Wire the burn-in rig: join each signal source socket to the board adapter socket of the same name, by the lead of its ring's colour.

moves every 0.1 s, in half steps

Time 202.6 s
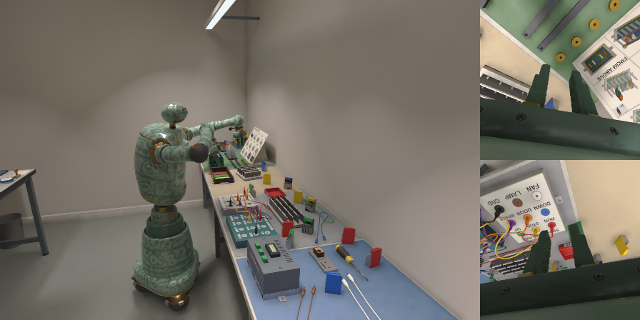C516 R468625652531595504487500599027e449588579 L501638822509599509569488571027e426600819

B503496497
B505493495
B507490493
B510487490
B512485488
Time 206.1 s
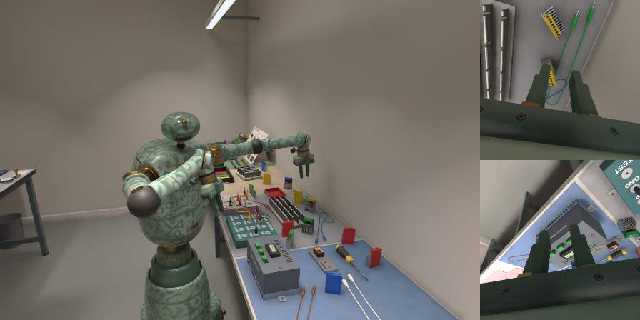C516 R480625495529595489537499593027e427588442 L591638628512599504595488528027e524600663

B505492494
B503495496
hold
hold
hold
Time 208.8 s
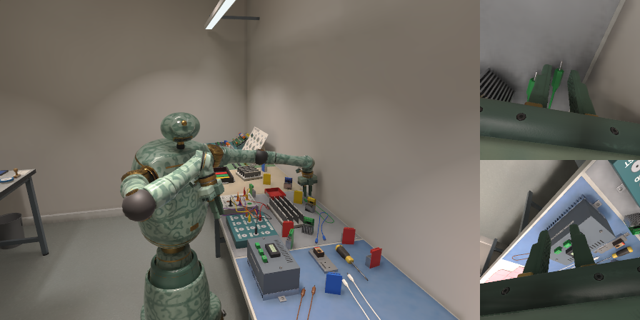C516 R480625491529595489538500593027e425588438 L604680656507600502596493528023e528614651

L499516502
L500502500500500500477
hold
hold
hold
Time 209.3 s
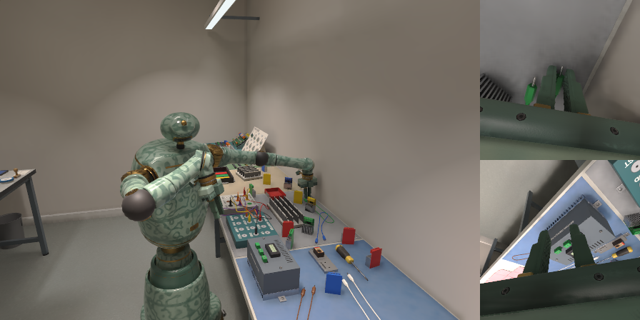C516 R480625491529595489538500593027e425588438 L604682656507600502596493528011e529615650

L499476493
L498436479
L498410455e495460520
L501408430
L507416411499498497500
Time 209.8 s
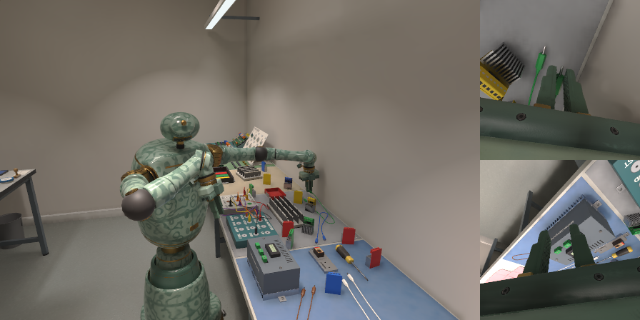C516 R479625491529595488538500593027e425588438 L604666647507600502596492528011e528608653

L510422401498496495500
L513426398493490486500
L516428396487480475500
L517428394482474468500
L520428393478472461500
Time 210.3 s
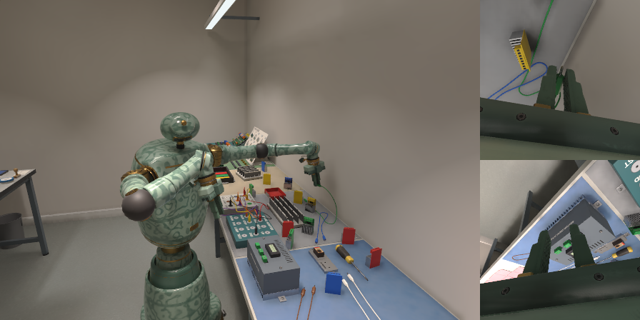C516 R480625491529595488538500593027e425588438 L608646619525597497588479542011e530604651

L521428391472470459500
L520428393469470457500
L519422395465470456500
L518416396461472456500
L518410401458474457500e511492481
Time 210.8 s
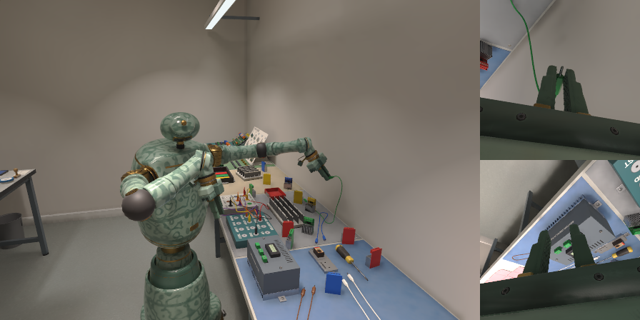C516 R480625491529595489538500593027e425588438 L614625590563576484560466572011e531603649

L518404407455476458500
L515394419455480460500
L510384434454484462500
L507376455455486464500
L506370476458488468500
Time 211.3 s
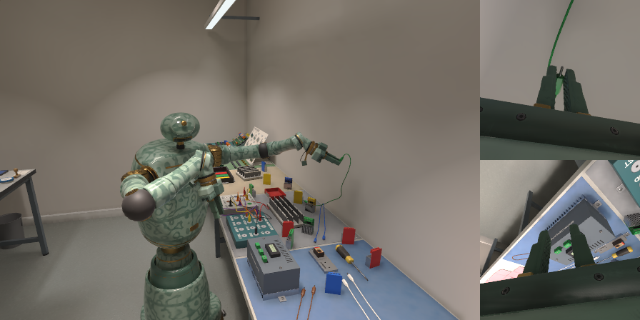C516 R480625491529595488538500593027e425588438 L618595570588539473535484592011e534601642

L503372493464492473500
L502380501472496479500e502476490
L499398502482498485500e504472486
L499422502492498494500e503474484
L500442500
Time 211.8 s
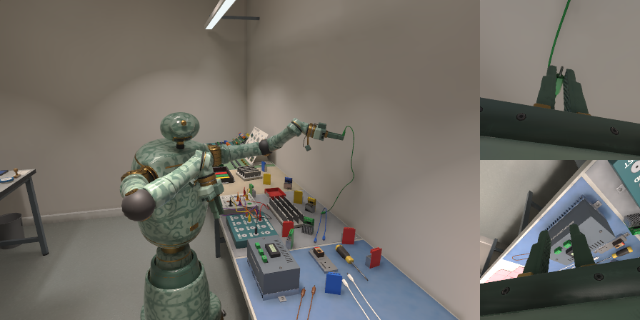C516 R479625491529595489538500593027e425588438 L618566569594518471530500595011e535595638

L499444502
L499448502
L497446501
L497444501
L497444501
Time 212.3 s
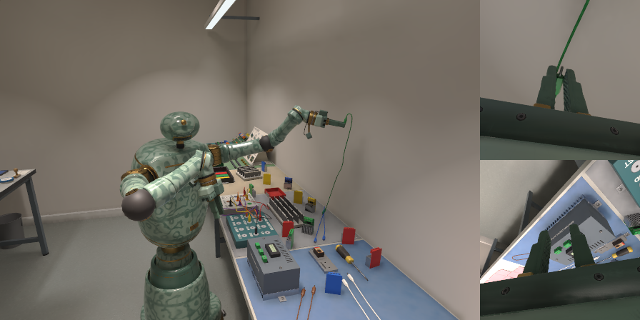C516 R480625491529595489538500593027e425588438 L619552569594518471530500596011e536588632

L498432499
L499408502
L497390501
L497382501e477414444
L497408501
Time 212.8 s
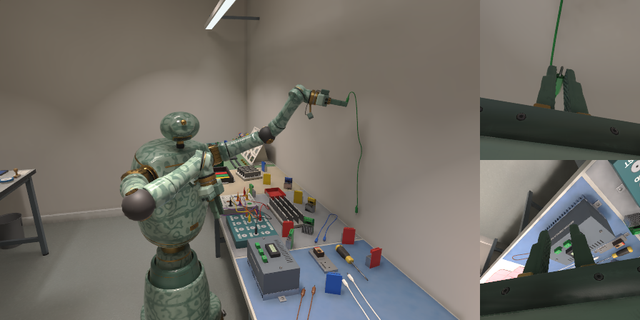C516 R480625491529595488538500593027e425588438 L619527569594518471530500595011e534572619

L497454503
hold
hold
hold
hold
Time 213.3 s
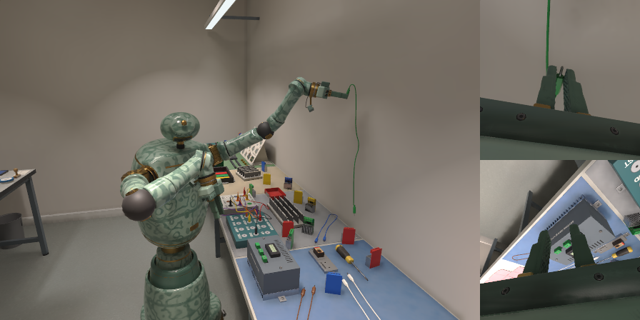C516 R480625491529595489538500593027e425588438 L619521569594518471530500596011e533567616

hold
hold
hold
hold
hold
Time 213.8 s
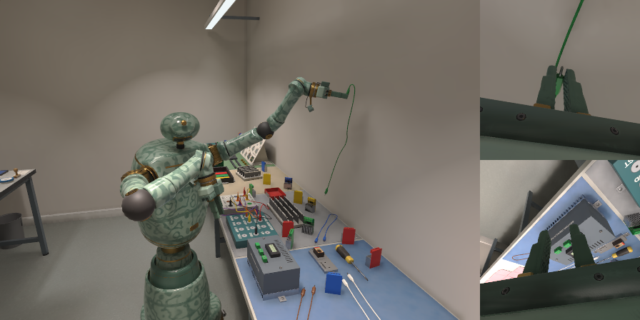C516 R480625491529595489538500593027e425588438 L619521569594518471530500596011e533567616

hold
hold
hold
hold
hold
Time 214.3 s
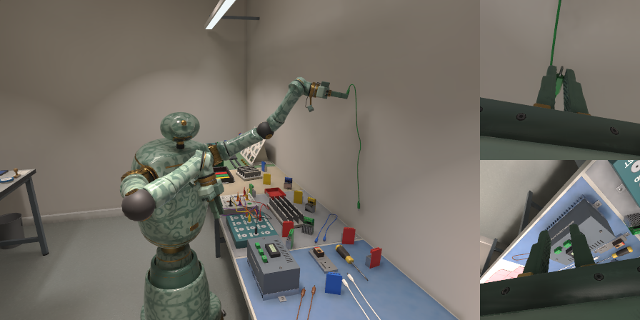C516 R480625491529595489538500593027e425588438 L619521569594518471530500596011e533567616

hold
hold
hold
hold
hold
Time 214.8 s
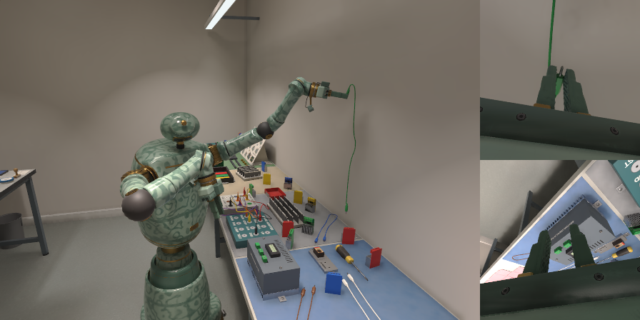C516 R480625491529595489538500593027e425588438 L619521569594518471530500596011e533567616

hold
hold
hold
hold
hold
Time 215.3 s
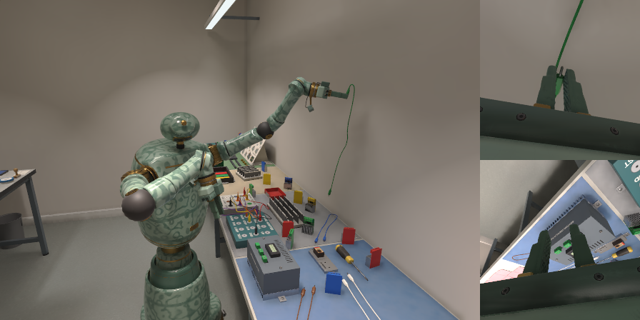C516 R480625491529595489538500593027e425588438 L619521569594518471530500596011e533567616

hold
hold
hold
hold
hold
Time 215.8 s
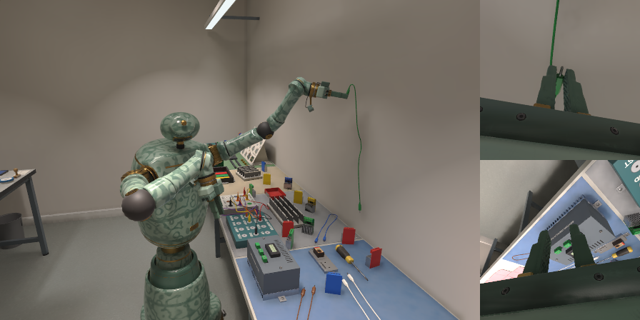C516 R480625491529595489538500593027e425588438 L619521569594518471530500596011e533567616

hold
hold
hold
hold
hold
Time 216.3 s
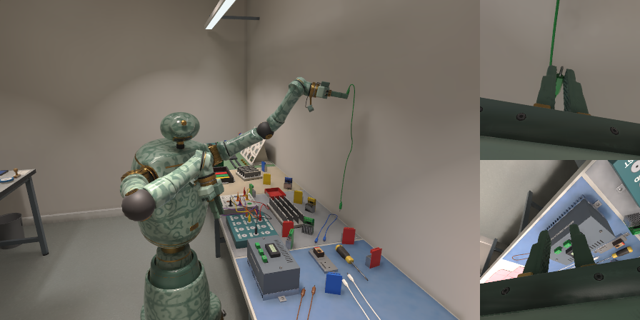C516 R480625491529595489538500593027e425588438 L619521569594518471530500596011e533567616

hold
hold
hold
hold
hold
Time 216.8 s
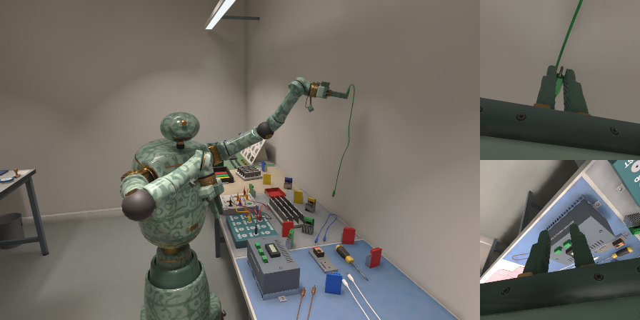C516 R480625491529595489538500593027e425588438 L619521569594518471530500596011e533567616

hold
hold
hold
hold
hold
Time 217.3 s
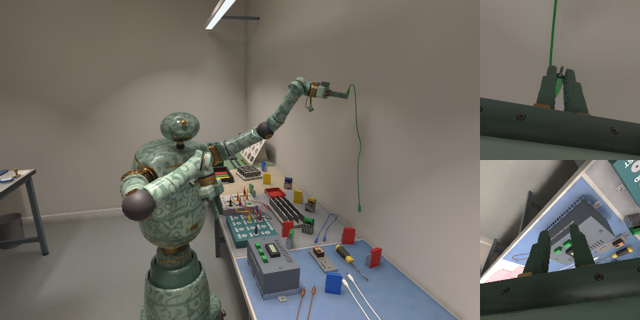C516 R480625491529595489538500593027e425588438 L619521569594518471530500596011e533567616

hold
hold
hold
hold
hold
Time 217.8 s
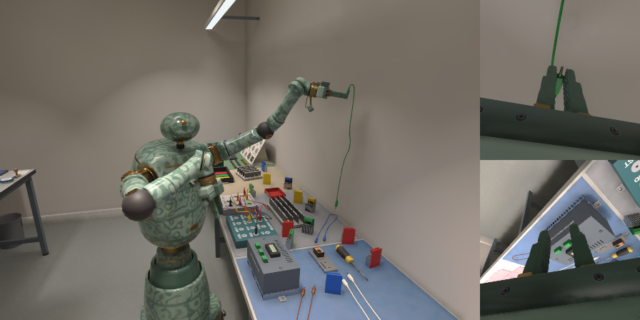C516 R480625491529595489538500593027e425588438 L619521569594518471530500596011e533567616

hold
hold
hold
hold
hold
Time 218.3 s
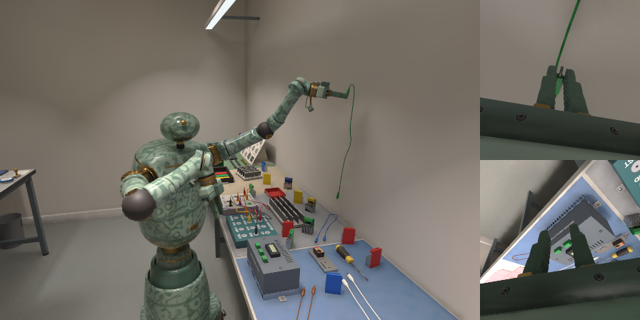C516 R480625491529595489538500593027e425588438 L619521569594518471530500596011e533567616

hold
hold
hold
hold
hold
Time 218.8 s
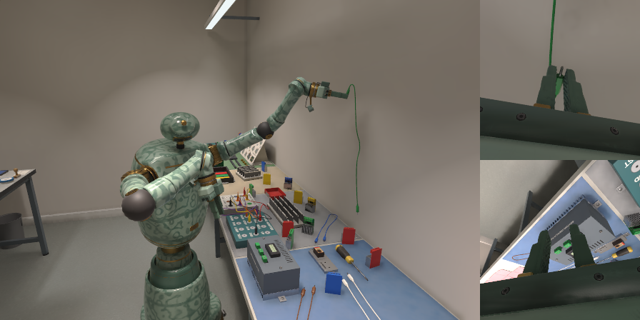C516 R480625491529595489538500593027e425588438 L619521569594518471530500596011e533567616

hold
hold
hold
R532500517501484498540 L491498496500502500500
R566502534502466495540 L480496491500504500500
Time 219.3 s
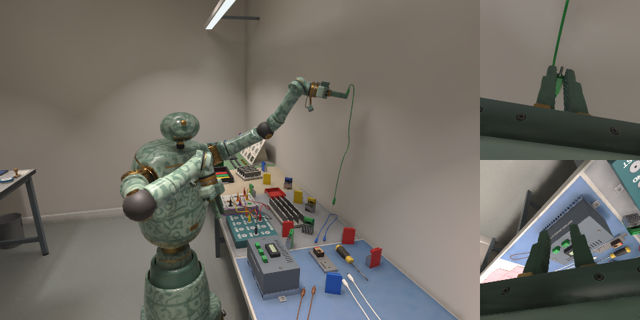C516 R482625492530595490533499594032e427589439 L618521568594517470530500595011e533567617

R589504547502450490538e567562526 L473496488500508500500
R598504551500440485500e570580534 L464496484500510500500
R600502552500438480500 L453494479500512500500
R594502549500442480500 L444492473500514500500
R576502541498456484500 L433492468499518502500
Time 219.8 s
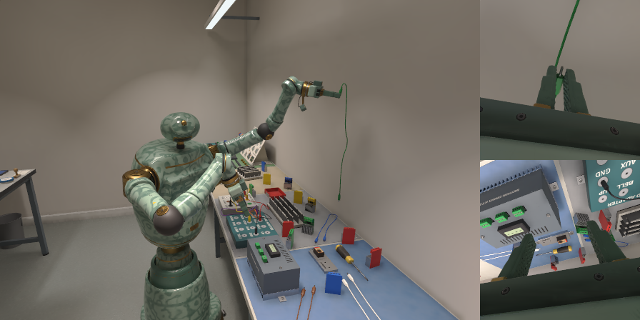C516 R507626505541591509482498598070e444608448 L607520563591517462539500592011e533569619

R555502529499472488500 L424492464501520503500
R528500515500486491500 L415488460502522501500
R508498506500496496500 L404486455500524500500
L391486449499528502500e495492506
L386486446499530502500e492484503
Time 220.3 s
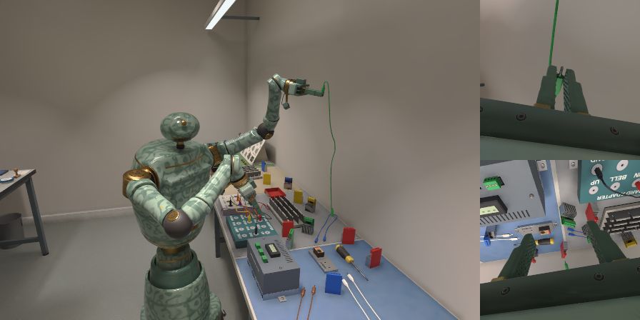C516 R515627509544588515469500595070e449612453 L583518551580518443558500582011e533568621

L382486445500530500500
L381486442500532500500
L389486445500530500500
L397486451500526500500
L407488458500524500500
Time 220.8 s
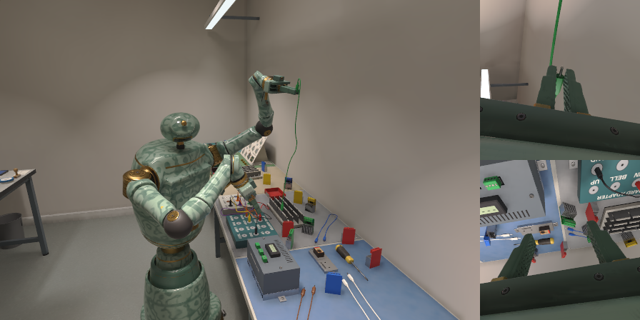C516 R515627509545588514470500595070e449612453 L553514537563518424577500564011e531564618

L418488463500522500500
L427490467498520499500
L437492474498516499500
L448492479498514499500
L455494482500512500500
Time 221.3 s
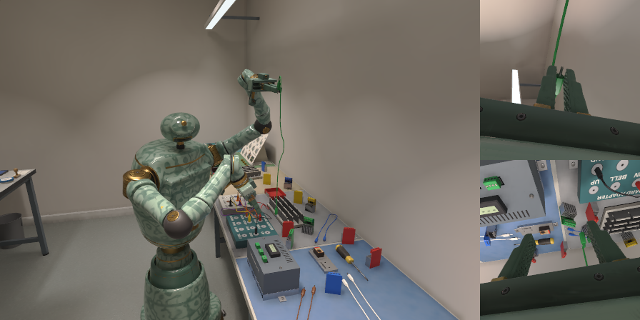C516 R515627509545588514470500595070e449612453 L535512528549517415586500550011e529560614

L467496485500508500500
L478496490500504500500
L489498495
L496498500500502500500
hold
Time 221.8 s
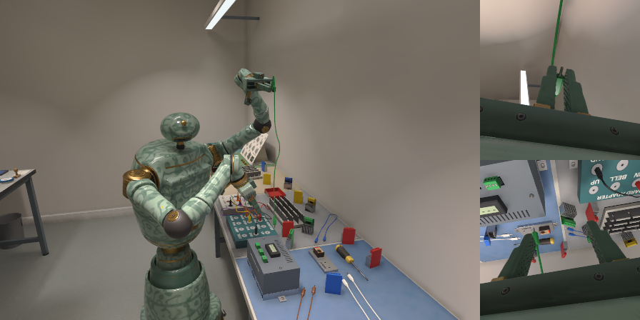C516 R515627509545588514470500595070e449612453 L530512526546517413589500546011e528559612

hold
hold
hold
hold
hold
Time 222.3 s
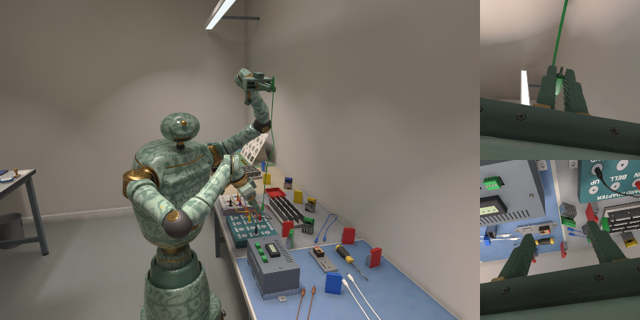C516 R515627509545588514470500595070e449612453 L530512526545517413589500546011e528559612

hold
hold
hold
hold
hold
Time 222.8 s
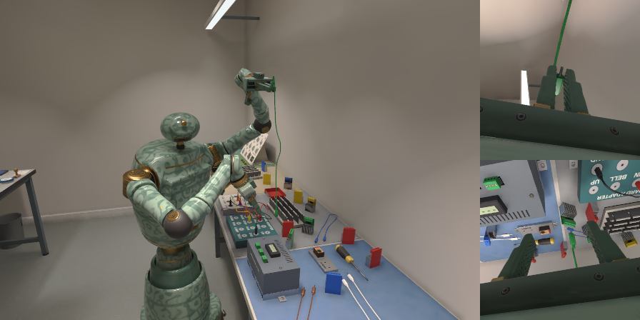C516 R515627509545588514470500595070e449612453 L530512526545517413589500546011e528559612

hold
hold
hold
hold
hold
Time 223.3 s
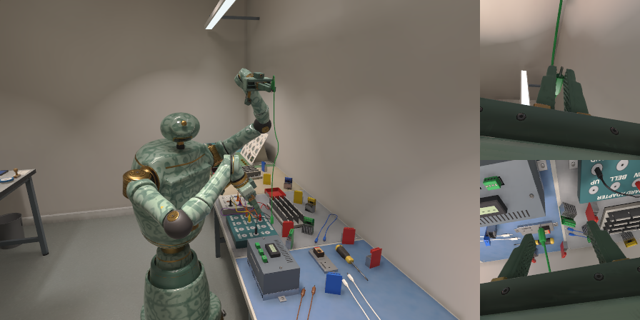C516 R515627509545588514470500595070e449612453 L530512526545517413589500546011e528559612

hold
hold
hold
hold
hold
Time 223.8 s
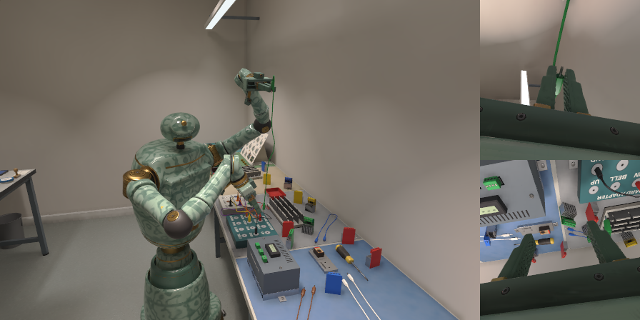C516 R515627509545588514470500595070e449612453 L530512526545517413589500546011e528559612

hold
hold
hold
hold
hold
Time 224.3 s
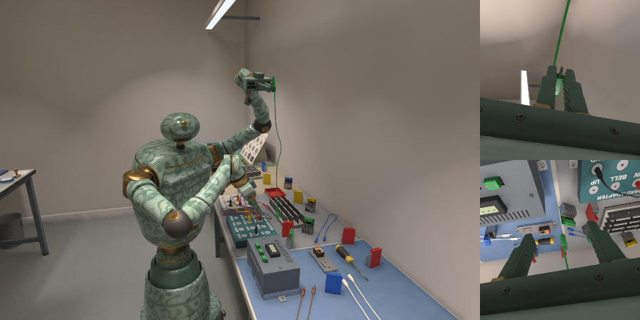C516 R515627509545588514470500595070e449612453 L530512526545517413589500546011e528559612

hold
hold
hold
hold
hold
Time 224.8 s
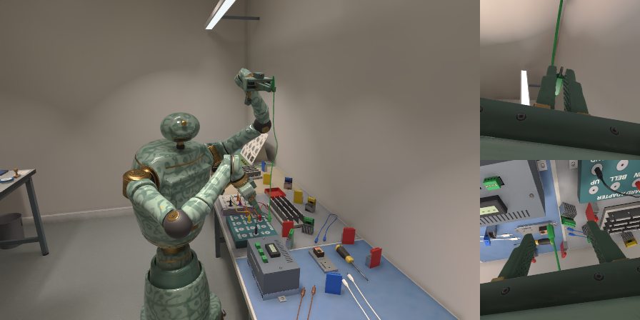C516 R515627509545588514470500595070e449612453 L530512526545517413589500546011e528559612

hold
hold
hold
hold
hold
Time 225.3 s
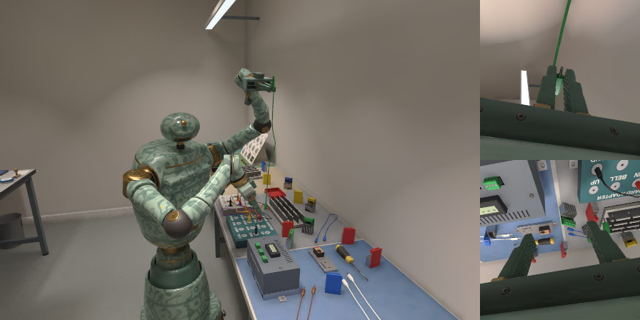C516 R515627509545588514470500595070e449612453 L530512526545517413589500546011e528559612

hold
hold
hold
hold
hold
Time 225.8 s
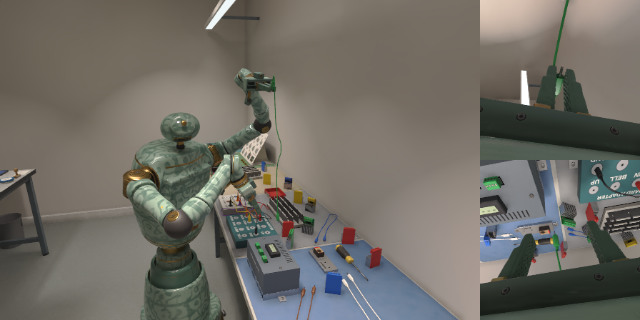C516 R515627509545588514470500595070e449612453 L530512526545517413589500546011e528559612

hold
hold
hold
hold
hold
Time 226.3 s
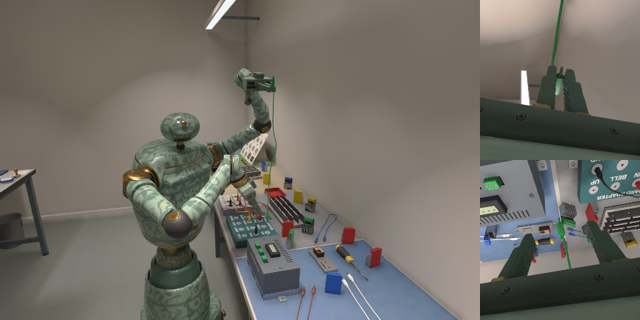C516 R515627509545588514470500595070e449612453 L530512526545517413589500546011e528559612

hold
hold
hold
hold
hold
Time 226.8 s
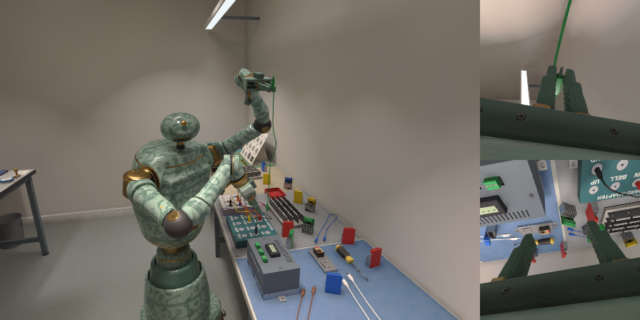C516 R515627509545588514470500595070e449612453 L530512526545517413589500546011e528559612

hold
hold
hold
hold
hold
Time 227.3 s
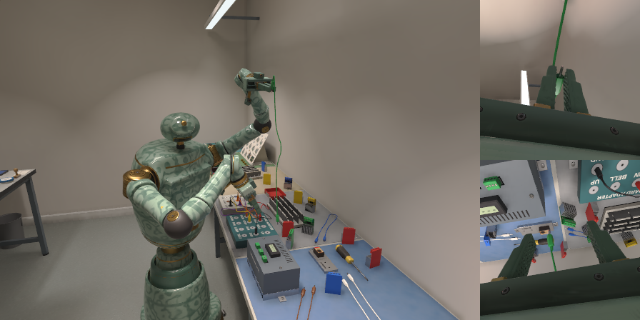C516 R515627509545588514470500595070e449612453 L530512526545517413589500546011e528559612

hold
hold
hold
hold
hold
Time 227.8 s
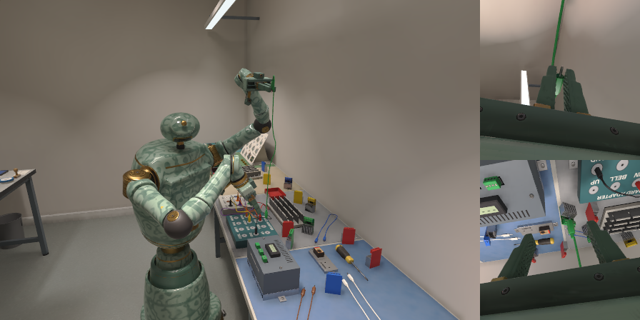C516 R515627509545588514470500595070e449612453 L530512526545517413589500546011e528559612

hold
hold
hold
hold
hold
